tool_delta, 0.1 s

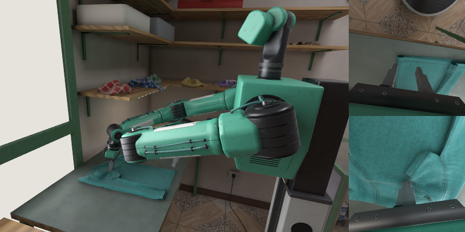R -304 568 900, -14 99 1, -3 0 -100, 0. L 34 518 902, -22 98 -2, -28 -8 -96, 41. Base. Camera 1387, 1 28 96, 100 -5 0

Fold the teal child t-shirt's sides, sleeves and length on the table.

R501497497501501501501 L500500500
